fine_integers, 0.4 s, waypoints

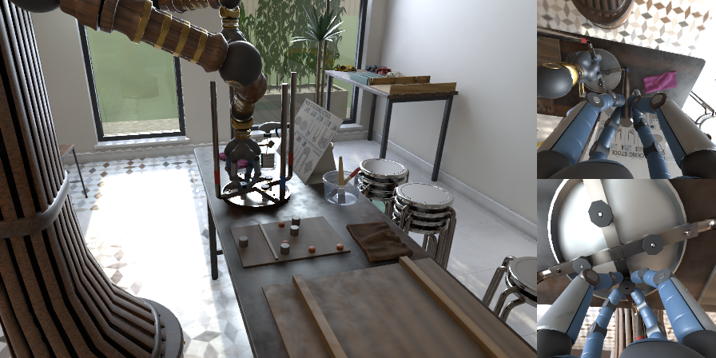R 572 139 69, -1 1 -100, -67 -74 0, 27, tips 0 -22 180, 24 0 179, 1 24 180, -24 0 179. L 571 314 424, 0 0 -100, -82 57 0, 14, tips 0 16 179, 17 0 179, 0 -17 180, -17 0 179. Base. Camera 301 -1199 685, 24 88 -40, 96 -26 1
57211,13871,6896,-29302,11220,115,2725,0,-2242,17981,2397,3,17940,86,2442,17989,-2354,38,17920,57097,31406,42359,14498,-27839,-55,1393,0,1628,17902,1692,44,17863,26,-1725,17970,-1684,-4,17936,0,0,0

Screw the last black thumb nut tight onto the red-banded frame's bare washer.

57184,13827,6831,-23088,21243,100,864,0,-641,17068,203,-12,16658,-86,91,16549,-173,-41,16653,57086,31395,42374,14503,-27835,-51,0,-200,427,17183,360,-53,17141,-175,100,16970,126,93,16923,-8,-3,1
